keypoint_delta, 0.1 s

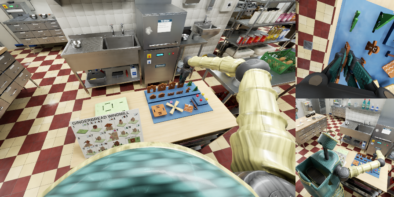R 351 719 833, 0 100 0, 23 0 -97, 6. Base. Head -5 50. Camera 1674, 0 77 64, 100 0 0

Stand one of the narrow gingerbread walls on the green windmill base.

R500497499501499495498499507 B500500500
